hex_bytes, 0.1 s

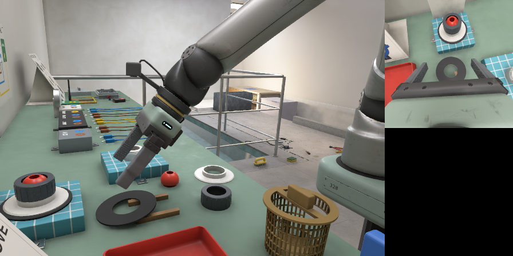R -116 190 444, -60 78 -20, -30 1 95, 110. Camera 283, 1 26 97, 100 -3 0

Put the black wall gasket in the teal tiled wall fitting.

7B280B8587F182B818000
